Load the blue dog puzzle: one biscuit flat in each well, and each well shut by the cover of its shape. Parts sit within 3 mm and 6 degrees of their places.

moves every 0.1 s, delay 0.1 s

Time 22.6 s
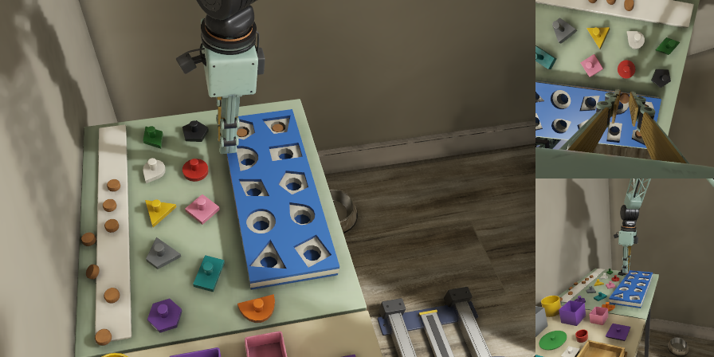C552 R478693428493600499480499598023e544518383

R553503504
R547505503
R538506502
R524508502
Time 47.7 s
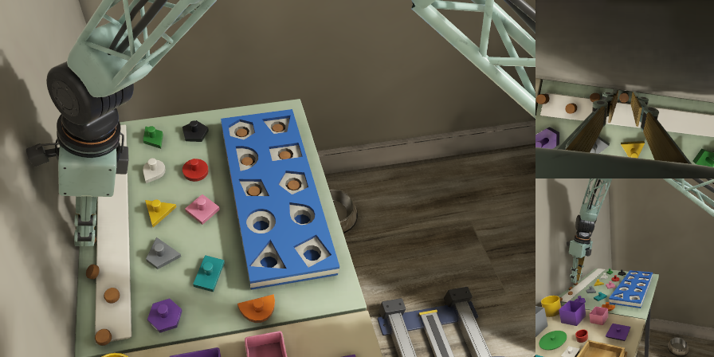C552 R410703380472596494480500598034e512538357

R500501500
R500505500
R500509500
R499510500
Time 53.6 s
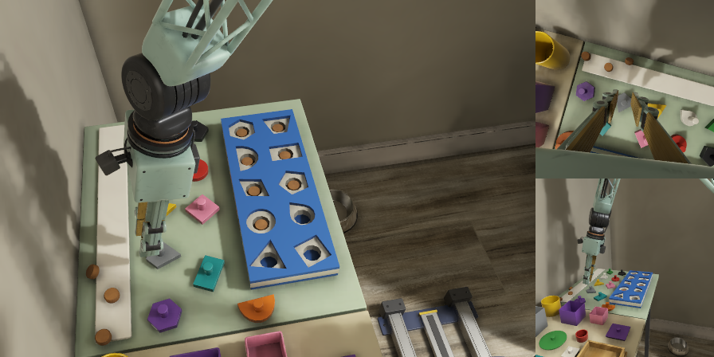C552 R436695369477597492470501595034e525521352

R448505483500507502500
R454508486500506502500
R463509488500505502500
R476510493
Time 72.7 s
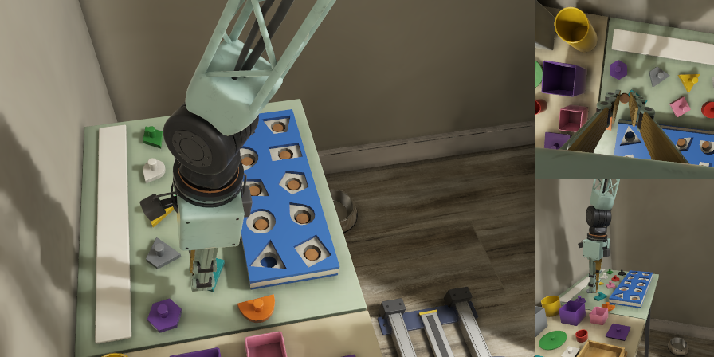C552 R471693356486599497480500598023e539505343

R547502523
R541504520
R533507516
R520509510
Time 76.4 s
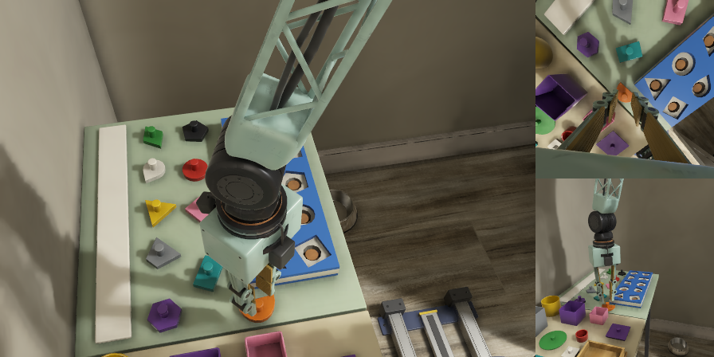C552 R489698347500600501562500578034e535506336

R500516500
R500512500
R499506500
hold
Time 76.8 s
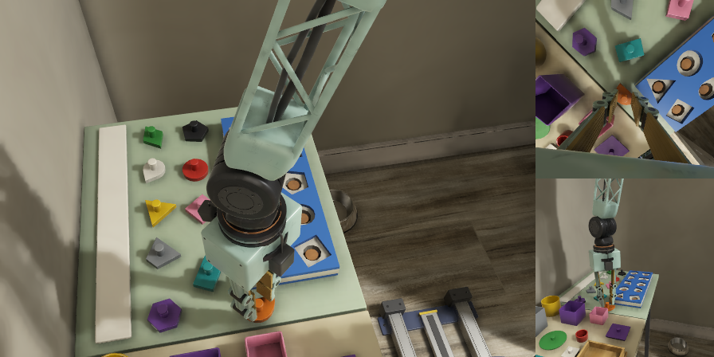C552 R489704347500600500562500578034e531510337

R501500500
hold
hold
hold
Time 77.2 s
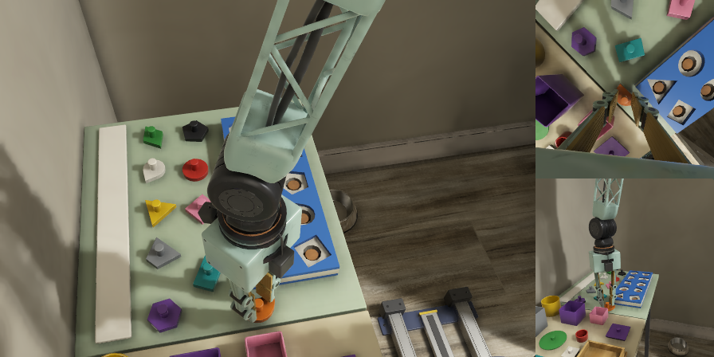C552 R489705347500600500562500578034e531510337

R500500500499500500479
hold
R500500500500500500500
R500500500
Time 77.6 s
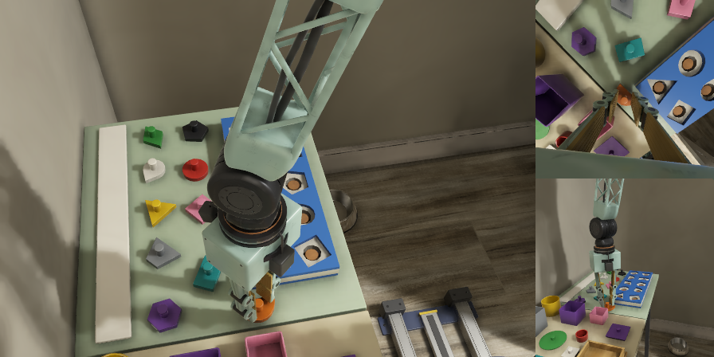C552 R489705347500600500562500578022e531510337

hold
hold
R500491500
R500474500500500500495
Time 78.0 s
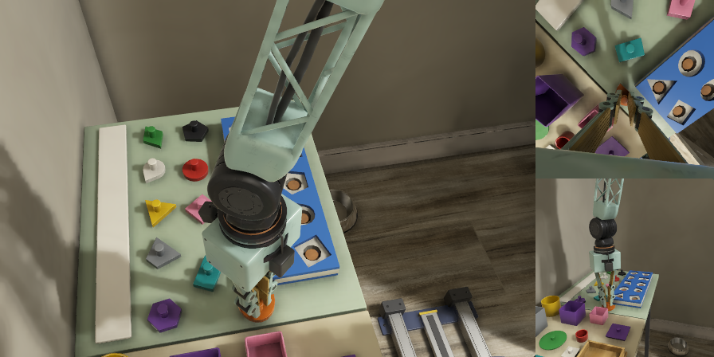C552 R489704347500600500562500578016e532509337

R499465511500494500500
R497469530500482500500
R495480547499473499500
R495488554500470499500
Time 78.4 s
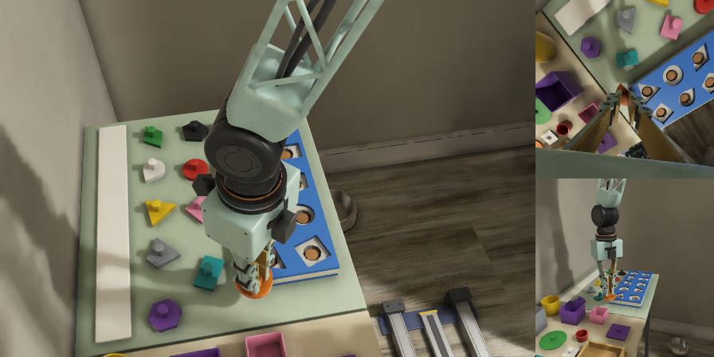C552 R488691357500600499543501590015e541503342

R494494556501470500500
R495497556502471500500
R496499557502470501500
R496500557502470501500
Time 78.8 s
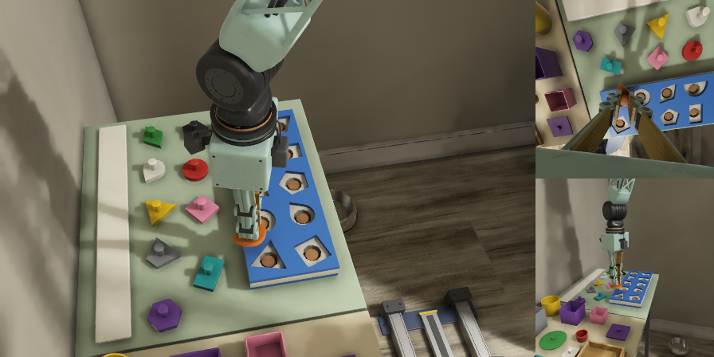C552 R485689381500600498500502600015e543505356

R495501557502470501500
R496502557503470500500
R496504557503471500500
R496505556502471501500
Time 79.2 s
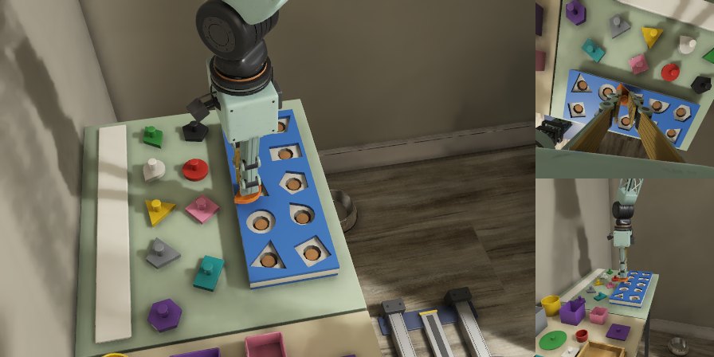C552 R483689404500600498458502591015e544511369

R497507552502472501500
R497508546502476501500
R498510532503482500500
R499511518503489500500
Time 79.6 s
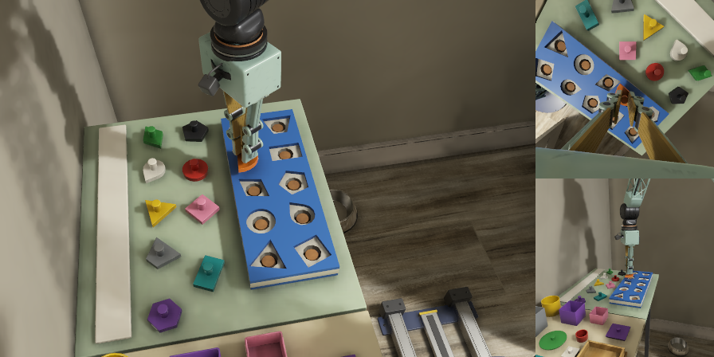C552 R481692423500600498429502570015e543517381

R499509507
hold
hold
R500500499500499500500
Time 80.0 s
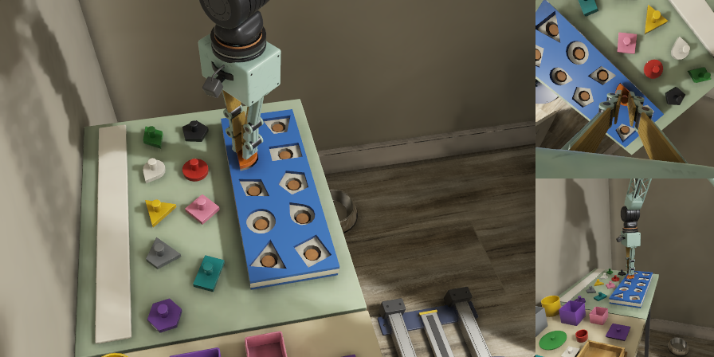C552 R481694425500600500426500568015e542519381

hold
hold
hold
R500503500
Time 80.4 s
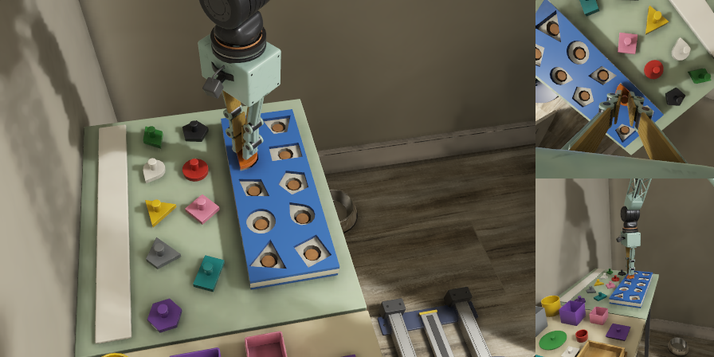C552 R481695425500600500426500567015e542519382

R500507500
R500508500
R500506500
R499503500
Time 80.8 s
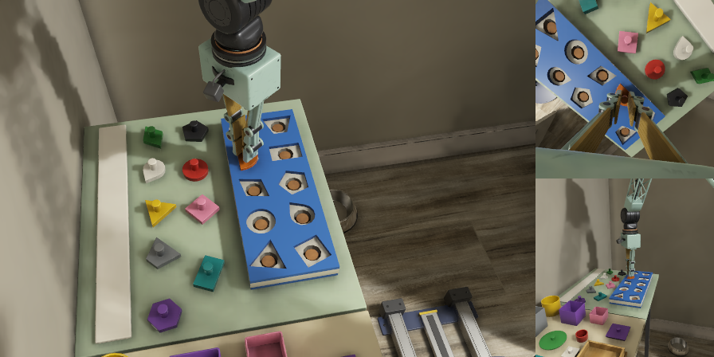C552 R481697425500600500426500567015e541520382

R499502500
hold
hold
R500502500500500501518
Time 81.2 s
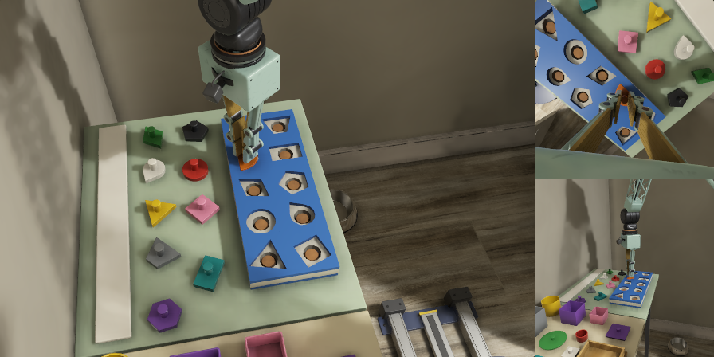C552 R481697425500600500426500567015e540520383

hold
hold
hold
hold
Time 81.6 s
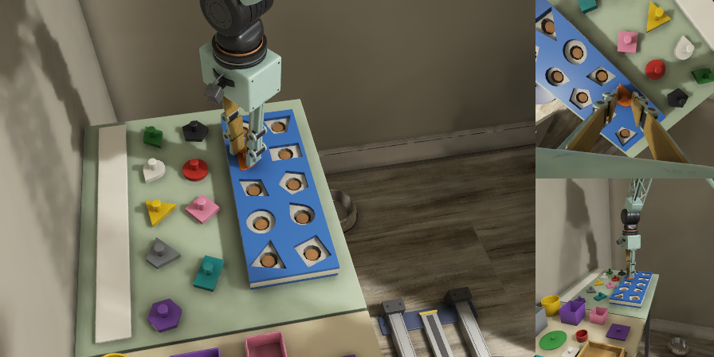C552 R481698425500600500426500567034e540521383

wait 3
R500488500
R497477500
R481475498
R463487497
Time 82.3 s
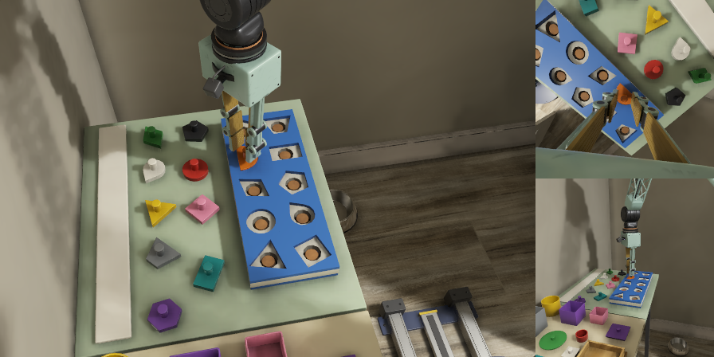C552 R480691425499600500426499567034e542517380

R452501496
R452510496
R457516496
R467519497
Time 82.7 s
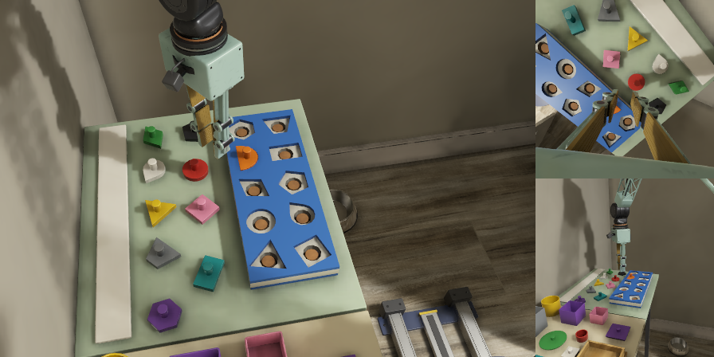C552 R461692423501600500426501567034e531527378

R481516499
R492513500
R499507500
R500503500
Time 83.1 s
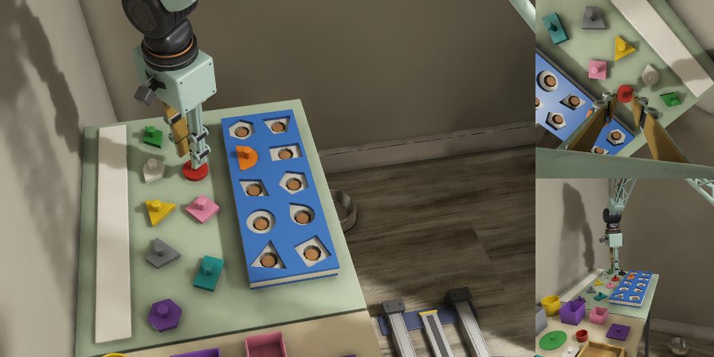C552 R454698422501600500426501567034e527532379

hold
hold
R500508500
R500514500
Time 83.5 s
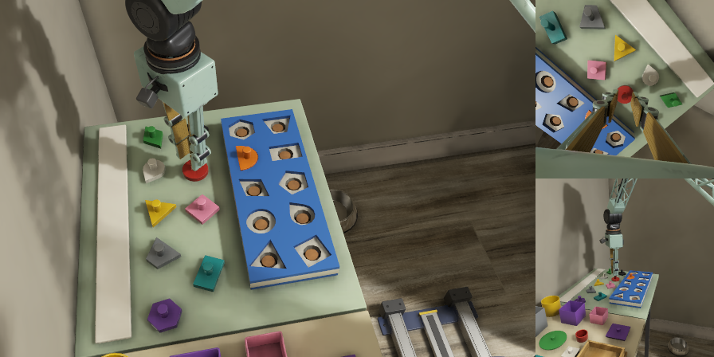C552 R454698422500600500426500567034e527532379

R500517500
R500512500
R500506500
R500502500
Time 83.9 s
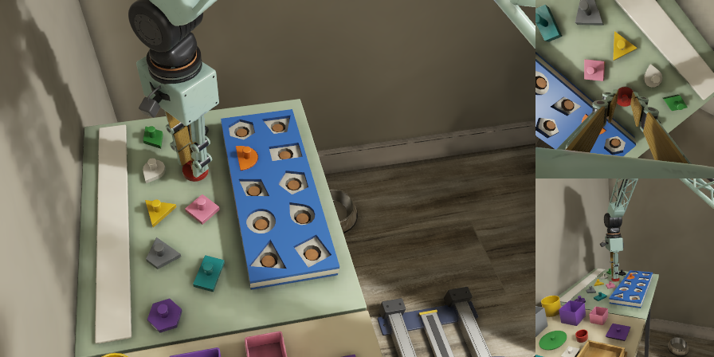C552 R454704422500600500426500567034e525535380

hold
hold
R500500500500500500479
hold
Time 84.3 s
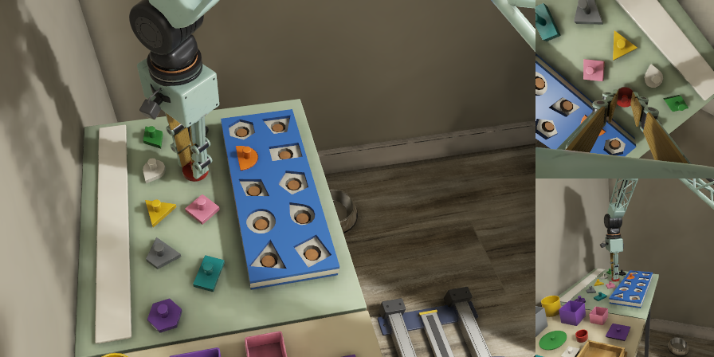C552 R454705422500600500426500567034e525535380

hold
hold
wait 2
R500499500500500500495
R501493499
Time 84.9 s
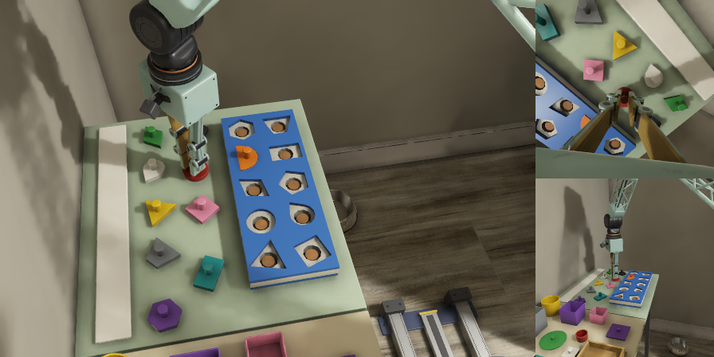C552 R454705422500600500426500567016e525535380

R503485496
R513478486
R524477475
R531480466
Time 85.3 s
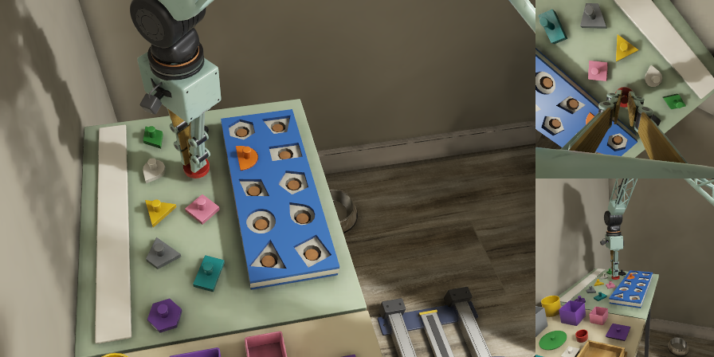C552 R458698419499600500426499567016e530526376

R534485463
R535490461
R536492461
R536495461
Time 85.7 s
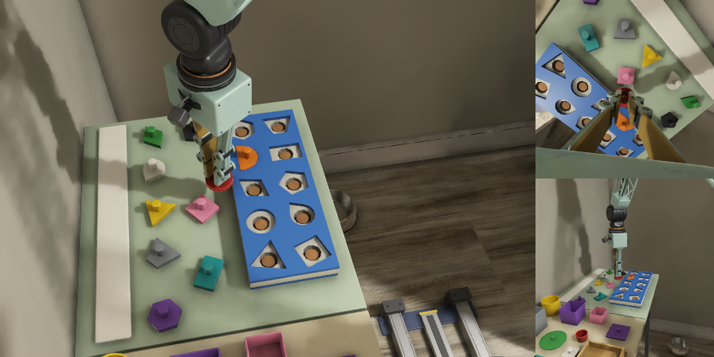C552 R472692403498600501426498567016e539513366

R535498462
R530502467
R524506474
R515509485
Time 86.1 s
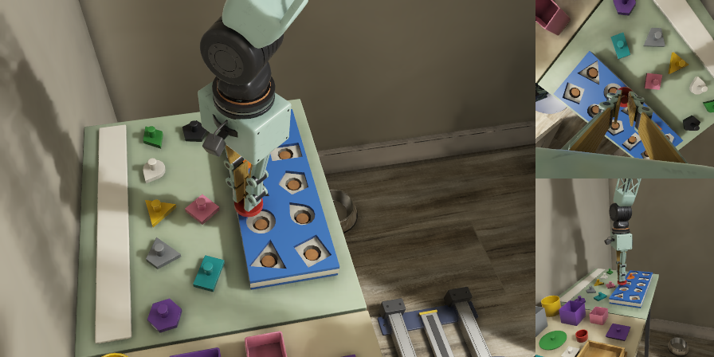C552 R486691389498600501426498567016e543506360

R507510493
hold
hold
hold
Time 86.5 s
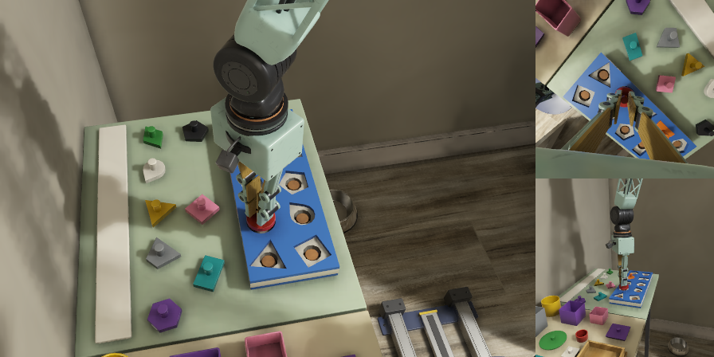C552 R489695386500600500426500567016e542508360

hold
R500504500
R500507500
R499508500
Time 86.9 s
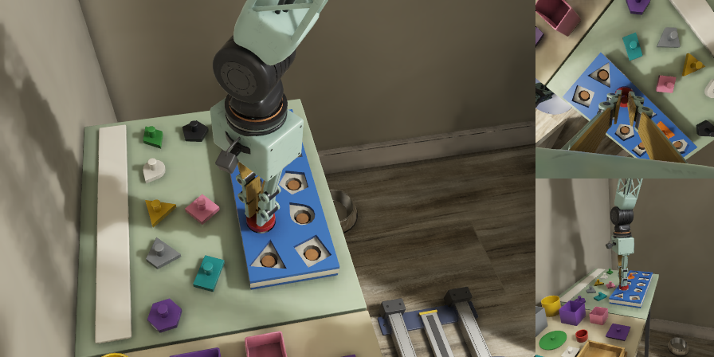C552 R489696386500600500426500567016e541509361

R500506500
hold
R500502500
hold
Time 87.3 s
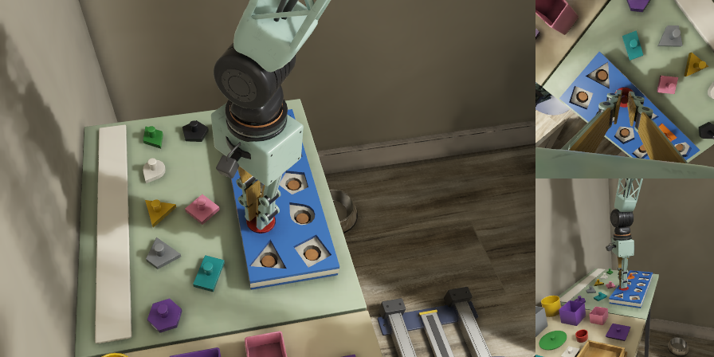C552 R489698386500600500426500567016e540510361

hold
hold
R500501500500500500518
hold
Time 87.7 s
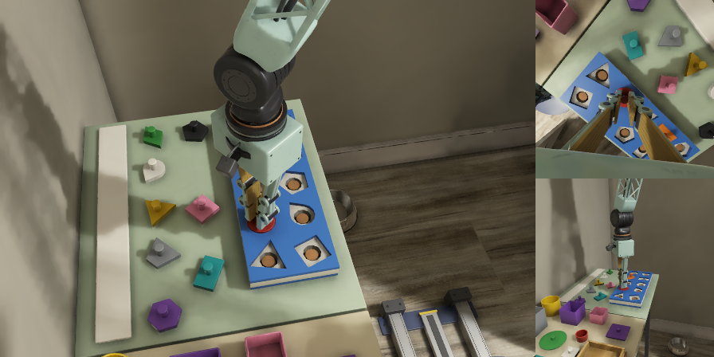C552 R489698386500600500426500567016e540510361

hold
hold
hold
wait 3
R500486500
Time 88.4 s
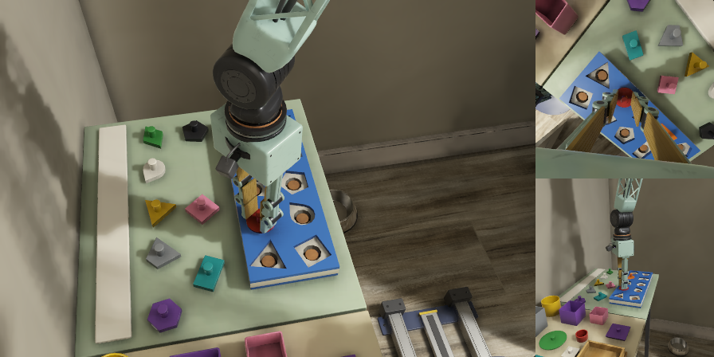C552 R489698386500600500426500567034e540510361

R496474501
R480474508
R461488516
R450502521
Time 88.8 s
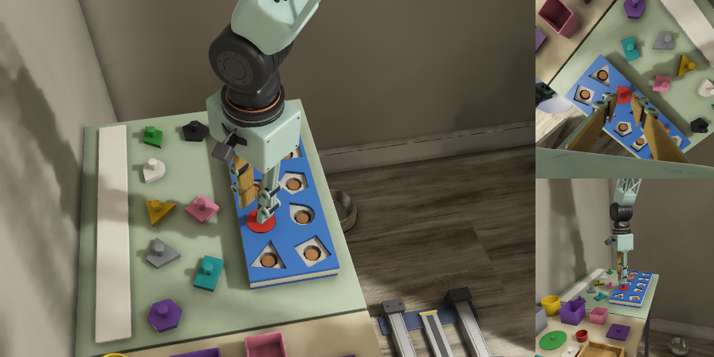C552 R484689388500600500426500567034e542508360

R449510522
R455517519
R464519515
R478517509
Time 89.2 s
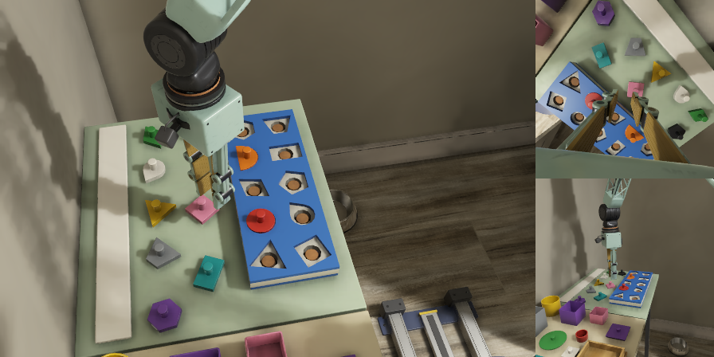C552 R464693396502600499426502567034e530520364

R490514505
R498508502
hold
hold
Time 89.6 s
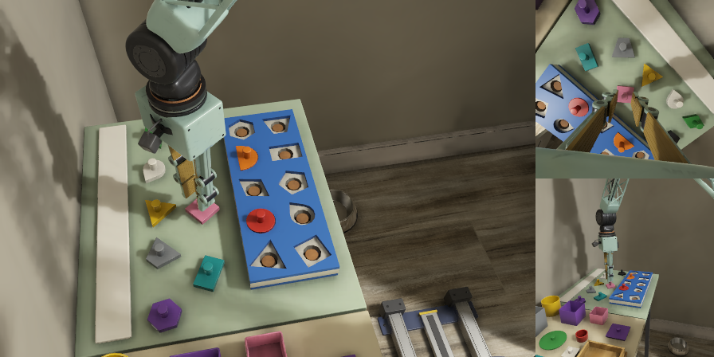C552 R460698398501600500426501567034e527523365

R500500500
R500502500
R500508500
R500514500
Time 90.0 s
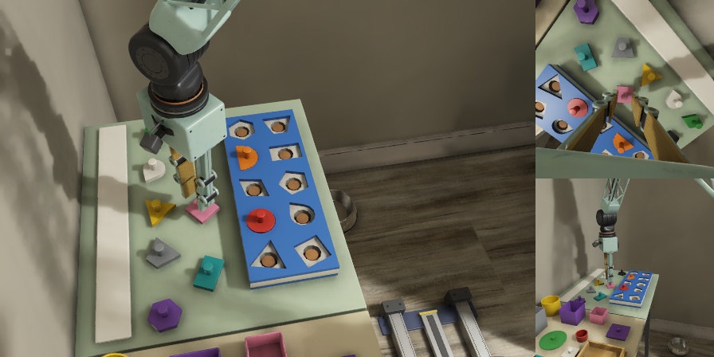C552 R460699398500600500426500567034e527524366

R500515500
R501512500
R501507500
R500503500
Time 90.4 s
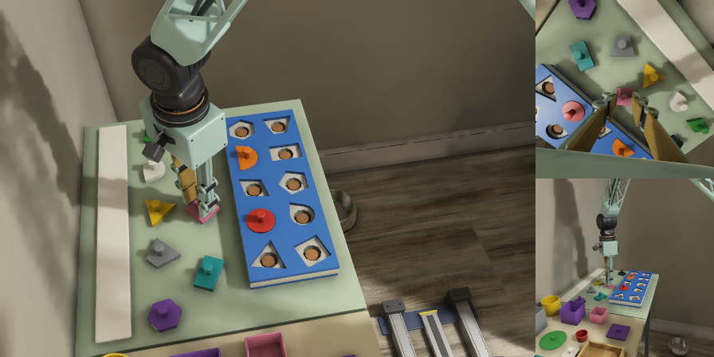C552 R460704398500600500426500567034e525527367

hold
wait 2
R500500500500500500479
hold
hold
